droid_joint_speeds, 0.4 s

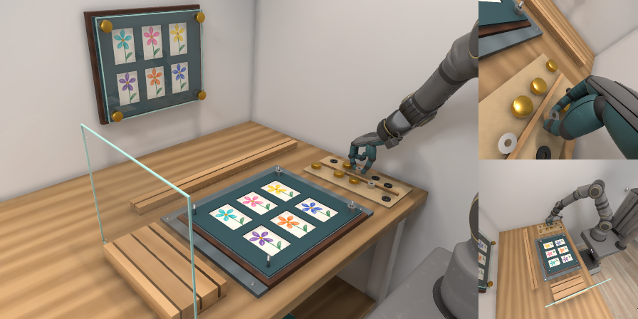R joints 47 30 1 105 57 30 -92, 447 -278 30, 0 0 -100, 100 0 0, 4, tips 13 28 104, 13 53 105, 6 37 60. Torso joints 531. Base. Camera 7 580 511, 64 -62 -45, -68 -73 2

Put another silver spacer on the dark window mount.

[-0.15, -0.50, 0.18, 0.56, -0.08, 0.03, -0.18, 1.00, 0.000, 0.003, -0.002, 0.001, -0.004, -0.002, 0.000, 0.000, -0.008, 0.000, 0.000, 0.000, 0.000]
